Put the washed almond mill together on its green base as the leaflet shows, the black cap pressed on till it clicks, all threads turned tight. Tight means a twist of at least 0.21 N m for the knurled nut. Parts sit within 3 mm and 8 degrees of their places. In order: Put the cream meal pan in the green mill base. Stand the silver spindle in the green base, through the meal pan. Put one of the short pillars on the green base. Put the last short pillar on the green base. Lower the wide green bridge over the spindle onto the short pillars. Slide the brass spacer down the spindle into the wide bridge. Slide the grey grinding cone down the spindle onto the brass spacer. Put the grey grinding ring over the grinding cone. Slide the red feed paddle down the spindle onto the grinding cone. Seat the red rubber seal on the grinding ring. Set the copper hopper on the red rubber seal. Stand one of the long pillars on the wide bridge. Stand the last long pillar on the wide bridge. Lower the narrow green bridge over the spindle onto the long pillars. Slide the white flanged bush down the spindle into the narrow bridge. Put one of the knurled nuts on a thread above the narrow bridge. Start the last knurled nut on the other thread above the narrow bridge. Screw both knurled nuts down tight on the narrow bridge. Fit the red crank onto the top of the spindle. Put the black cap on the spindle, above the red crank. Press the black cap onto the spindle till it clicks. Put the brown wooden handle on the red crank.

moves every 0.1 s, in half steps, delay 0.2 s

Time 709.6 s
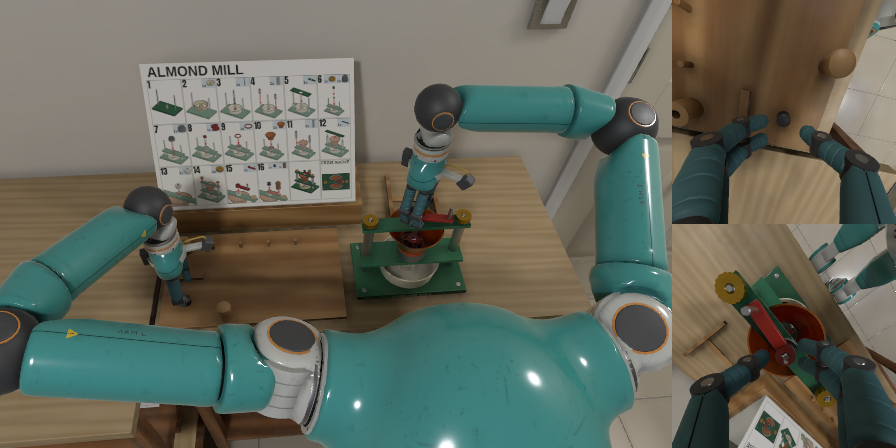C550 R543676403503600498448500415036t500473645i512526646m488526647e616625403 L430708379501600501525500403034t500526646i512475647m488475646e410629309

hold
R500498500
R500488500 L500508500500498500500
R503476500e500480492 L500518500
R514462498 L500528500
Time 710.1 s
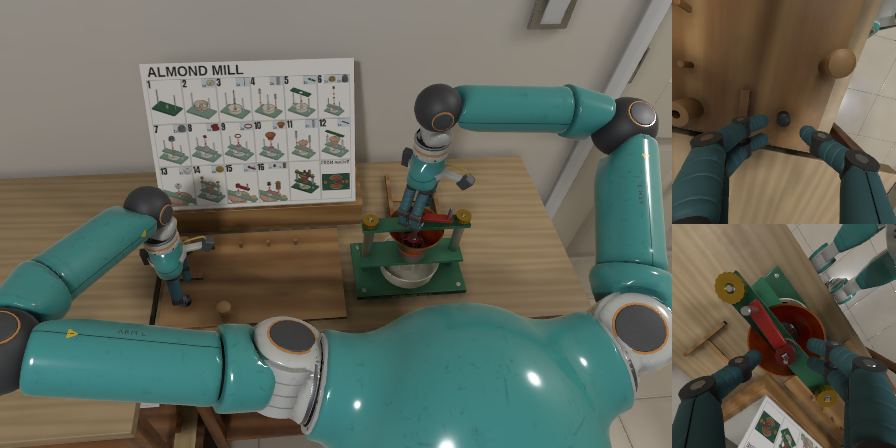C550 R543676403503600498448500415049t500466645i512533646m488533647e616624403 L430708379501600501525500403034t500526646i512475647m488475646e410629309

R530452494 L500534500
R554450488 L500530500
R577452483 L500522500499500501500
R590462482501500501500 L500512500
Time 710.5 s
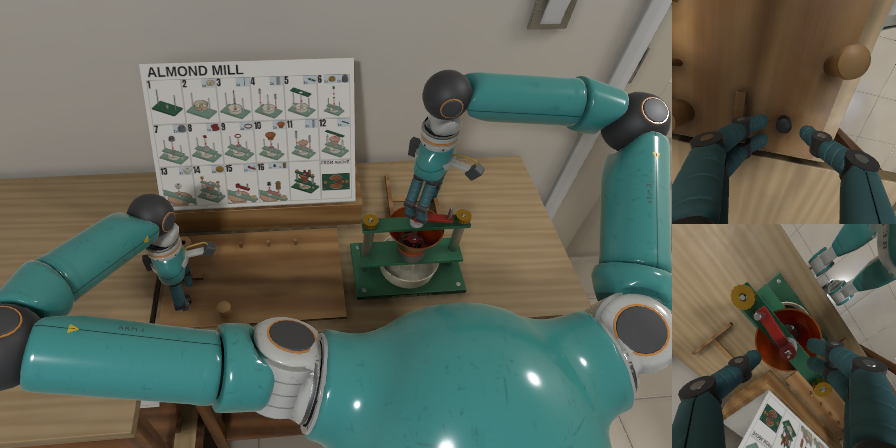C550 R546668403503600499448500415049t500466645i512533646m488533647e619620401 L430714379501600501526500403034t500526646i512475647m488475646e410630311

R594472480e588496459 L500504500
R600480478e593500451
R600484478500500500500e591506445
R598492479e590514440
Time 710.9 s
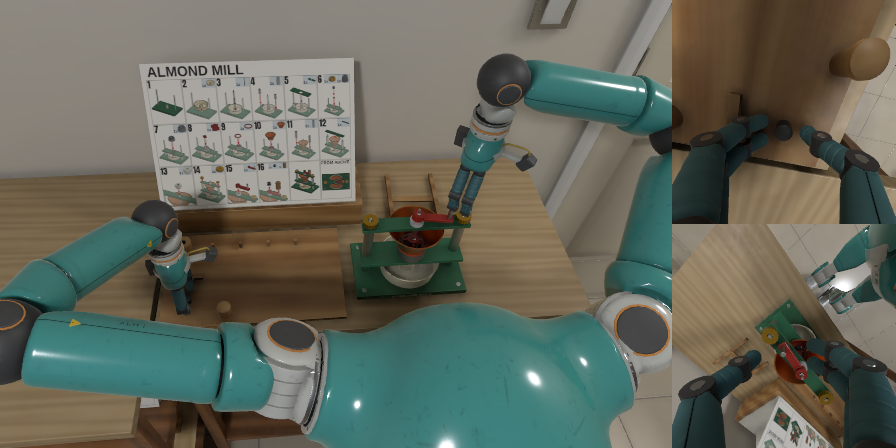C550 R565660399502600499448500415049t500466645i512533646m488533647e636619393 L430717379500600500526500403034t500526646i512475647m488475646e410630312

R598500479500500500500e586518433
R598506479
R594516480500500500500
R573528484
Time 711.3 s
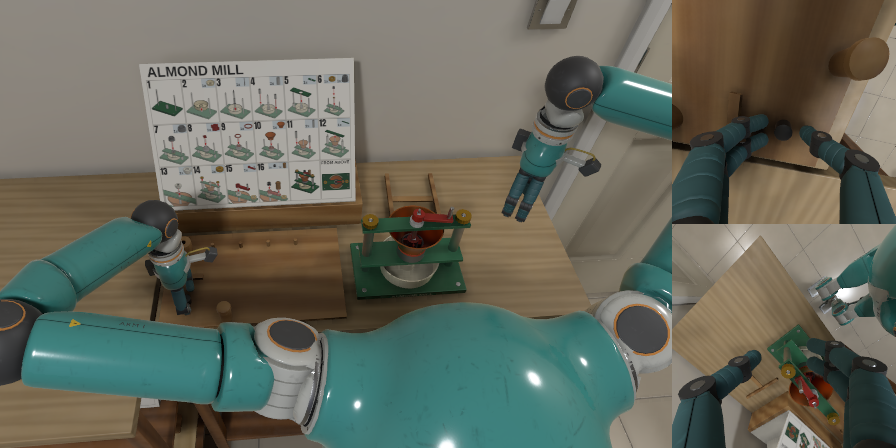C550 R586658394501600500448500415049t500466645i512533646m488533647e656621380 L430717379500600500526500403034t500526646i512475647m488475646e410630312

R553536489
R528536495
R510528499500500500500
R500516500
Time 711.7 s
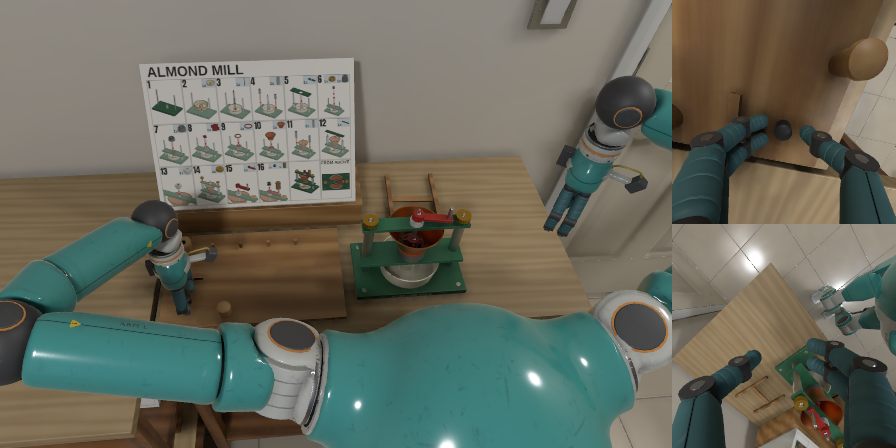C550 R603663390500600500448500415049t500466645i512533646m488533647e670627365 L430717379500600500526500403034t500526646i512475647m488475646e410630312

hold
hold
hold
Lt500495500i500505500m500505500
